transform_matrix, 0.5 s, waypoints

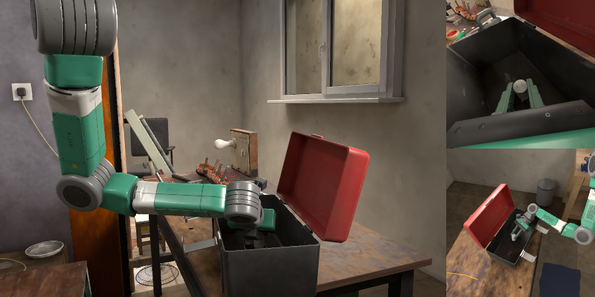R 168 -403 82, 66 -47 -59, -58 -81 0, 26. Base. Camera -638 -32 429, 94 -32 -14, -33 -94 -3
matrix: 0.476 -0.584 0.657 0.168 -0.342 -0.812 -0.473 -0.403 0.810 0.000 -0.586 0.082; gripper: 0.026
base: 0.000 0.000 0.000

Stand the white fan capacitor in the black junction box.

matrix: 0.478 -0.585 0.655 0.172 -0.344 -0.811 -0.474 -0.412 0.809 0.001 -0.588 0.072; gripper: 0.020
